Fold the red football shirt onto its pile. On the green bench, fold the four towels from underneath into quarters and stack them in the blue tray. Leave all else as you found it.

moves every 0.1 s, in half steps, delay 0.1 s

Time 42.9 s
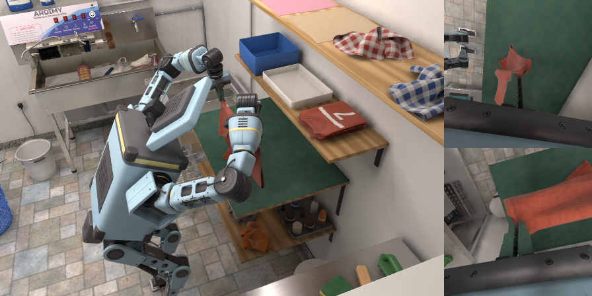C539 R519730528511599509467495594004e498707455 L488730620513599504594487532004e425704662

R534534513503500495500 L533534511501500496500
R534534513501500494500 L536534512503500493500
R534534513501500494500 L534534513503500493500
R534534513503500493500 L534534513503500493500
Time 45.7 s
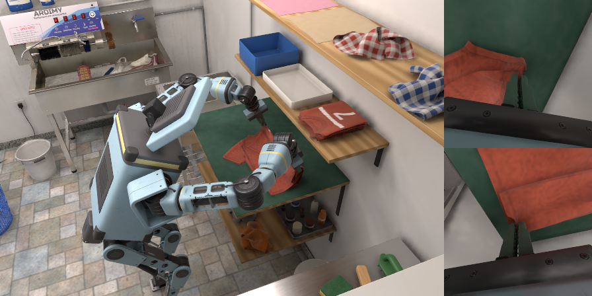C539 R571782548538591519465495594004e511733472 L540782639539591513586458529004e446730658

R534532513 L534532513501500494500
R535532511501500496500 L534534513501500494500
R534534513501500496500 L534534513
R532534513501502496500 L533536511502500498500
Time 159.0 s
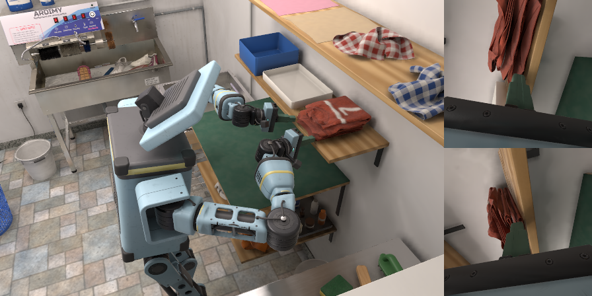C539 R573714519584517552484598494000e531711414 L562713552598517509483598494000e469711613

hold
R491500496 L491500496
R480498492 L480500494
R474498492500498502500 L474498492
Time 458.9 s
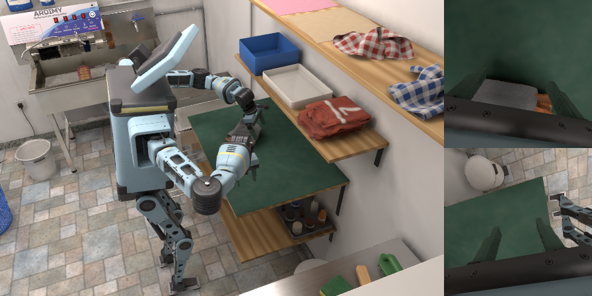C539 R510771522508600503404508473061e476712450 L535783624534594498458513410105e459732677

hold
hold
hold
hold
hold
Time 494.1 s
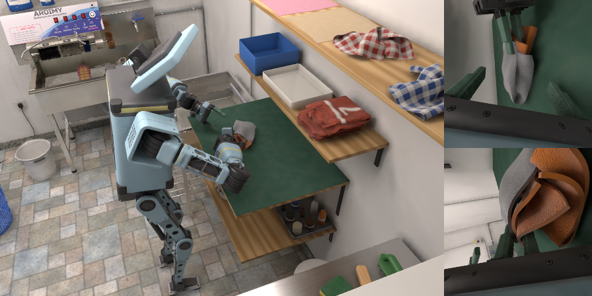C539 R498787630523537590505592461015e499749507 L484782645581544461460590518108e386736717

R517500492499478494500
R515500493500480498500
R513500493500484500500
R513500493500486500500
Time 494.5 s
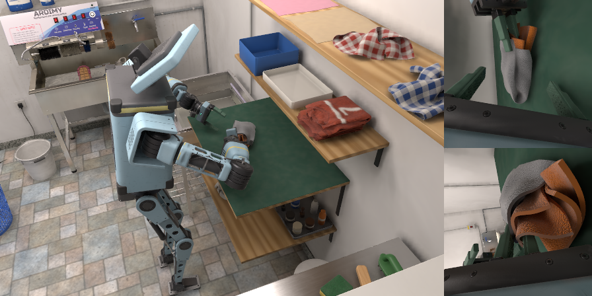C539 R501787628510537592517591461015e502741505 L484782645581544461460590518108e386736717

R507502496
hold
hold
hold
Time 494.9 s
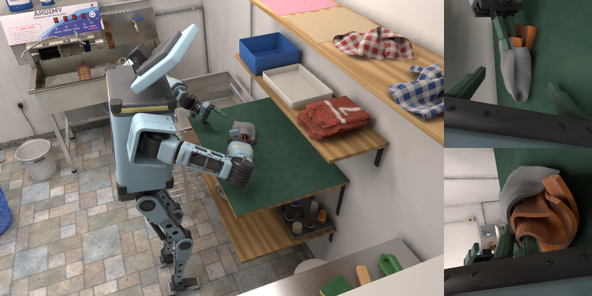C539 R503787627504537593519591463015e504739505 L484782645581544461460590518108e386736717

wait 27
R500492500500504510500 L503500497500496498497
R498484500500510520500 L505502495499492496500
R498480500501512524500 L510504492499490496497
R498478500502512526500 L514504489499488496500
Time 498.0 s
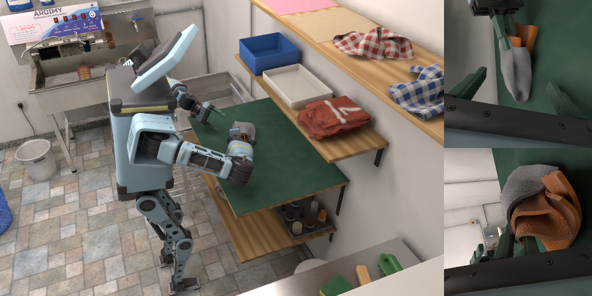C539 R503786627504538593510592462015e504738504 L485783645583543464461590517105e386738716

R498478500502514526500 L518504488499486494497
R497482503501516524500 L520502487497486495500
R494486501503514522500 L518502488497486497497e519532485
R494486501502512518500 L514502491499490496500
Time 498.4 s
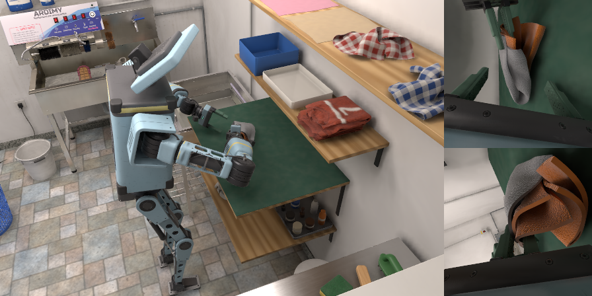C539 R502782627507538592489592463015e504737504 L488784642587539471463592512099e388746713

L509502494500494498497
hold
L500500498500500500497
hold
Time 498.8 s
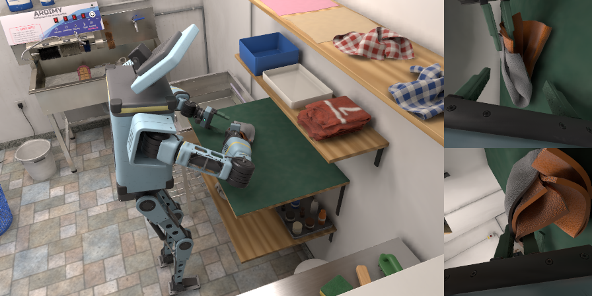C539 R502780628509538592480591465015e504738503 L490784641589538476464593509093e391749711

R500500500500500502500 L500500500500500500497
hold
L500500500500500500497
hold
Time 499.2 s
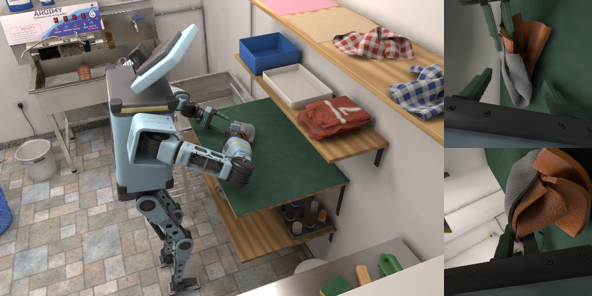C539 R502780628508538592479591465015e504738503 L490784641589538475464593510087e391749711

L500500500500500500497
hold
L500500500500500500497
hold
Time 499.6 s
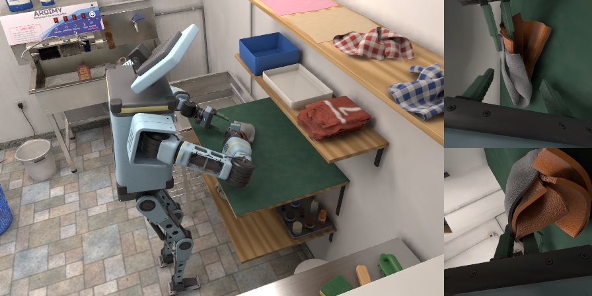C539 R502780628508538592479591465015e504738503 L490784641589537475464593510081e391749711

hold
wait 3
L500500500500500500497
L500500500500500500497
hold
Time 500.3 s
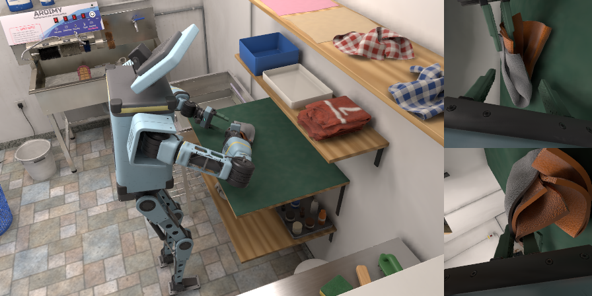C539 R502780628508538592479591465015e504738503 L490784641589537475464593510075e391749711

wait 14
R502498500499494488500
R504498499498486474500
R508496498499482469500
R507498496499478469500
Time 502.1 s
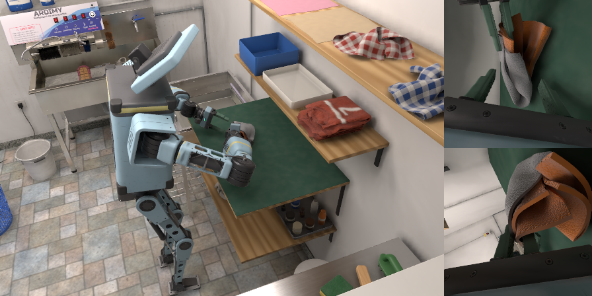C539 R502780628507538592490592463015e504736504 L490784641589537475464593510075e391749711

R509498496497476470500
R511498495499476469500
R513500495502474471500
R513504495500474471500
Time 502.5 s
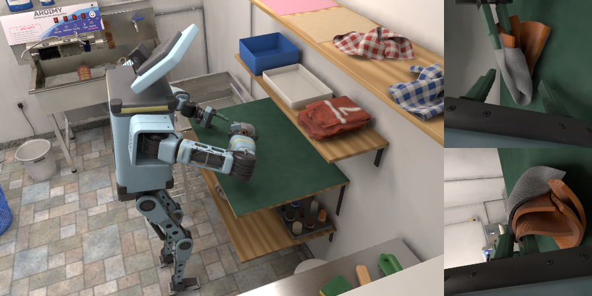C539 R504779627500537593517591463015e506730504 L490784641589537475464593510075e391749711

R512502497501474469500
R510502498501476469500
R509504496502480473500
R508502498503484479500
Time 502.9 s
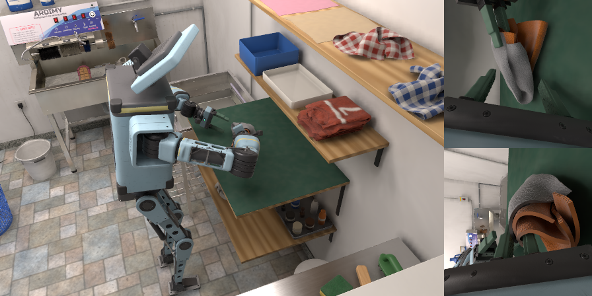C539 R507780626491538592543585470015e507727505 L490784641589538475464593510075e391749711

R504504499501490487500
hold
hold
hold
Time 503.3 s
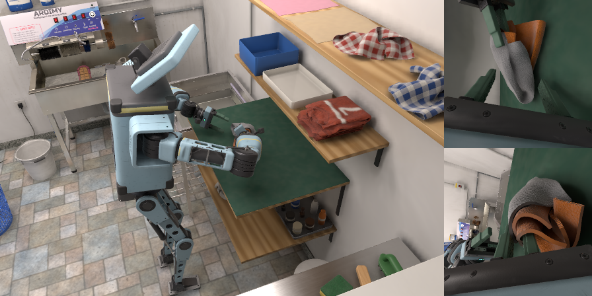C539 R508781626487538592554580474015e507727506 L490784641589537475464593510075e391749711

hold
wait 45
R498498500501504506500
R496498501501510512500
R494498501500514518500
